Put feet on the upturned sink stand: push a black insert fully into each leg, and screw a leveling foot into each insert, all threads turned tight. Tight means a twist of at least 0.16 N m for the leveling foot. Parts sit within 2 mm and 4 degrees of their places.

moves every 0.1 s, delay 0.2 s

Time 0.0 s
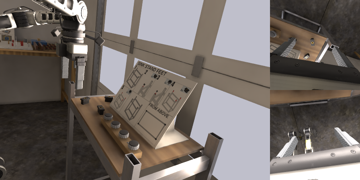C518 R453551392500600500563500422110e432484324 L428553469500600500437500578110e360509491

hold
R500497500 L500497500
R500491500e500491500 L500491500e500491500
R500483500e500482500 L500483500e500482500
R500476500e500477500 L500476500e500477500
R500473500e499477500 L500473500e500476499
R500476500e499478500 L500476500e500477499
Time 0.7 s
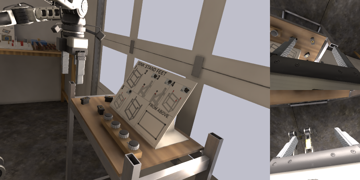C518 R453544392500600500563500422110e432477324 L428546469500600500437500578110e360502491

R500480500e500480500 L500479500e500479500
R500481500e501480500 L500481500e500481500
R500484500e501480500 L500484500e500482501
R500492500e501486500 L500492500e500488501
R500498500e501495500
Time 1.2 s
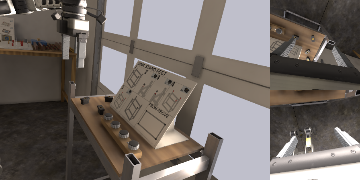C518 R453533392500600500563500422110e431468323 L428536469500600500437500578110e360493491

hold
hold
hold
hold
B500500495
B500500484
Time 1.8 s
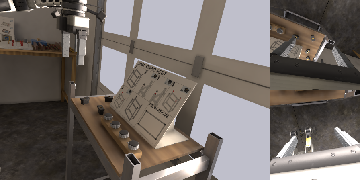C518 R453532392500600500563500422110e432465324 L428535469500600500437500578110e360490491

B500500471
R500500499 B500500459
R500500499 L501500499 B500500448
R500500499 B500500438
B500500431
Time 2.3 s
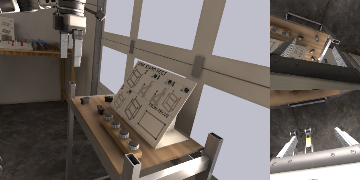C518 R453532380500600500555500416110e423465313 L435535460500600500445500584110e372490488

R500500499 L500499499 B500500426
B500500424
B500500424
L500500500 B500500426
B500500430
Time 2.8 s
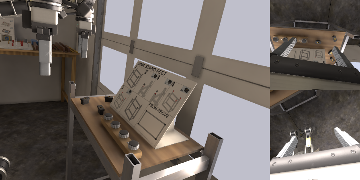C518 R446532349500600500531500405110e400465292 L451534431500600500469500595110e398490474

B500500436
B500500445
B500500456
L500500501 B500500468
R500500501 B500500481
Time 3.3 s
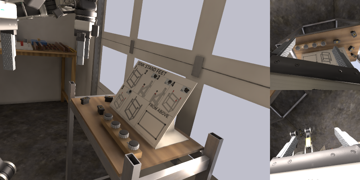C518 R435532326500600500509500400110e380465281 L458534404500600500491500600110e413490460

L500500501 B502500493
R501500501 L500500502 B509500500
B521500501
B535500500
B547500499
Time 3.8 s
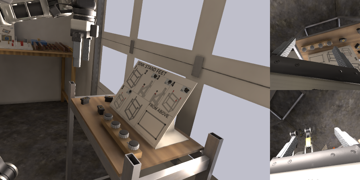C518 R433532320501600500503500400110e377465279 L460534397500600500498500600110e422490456

B555500499
B560500500
B563500500
B563500500
B559500499
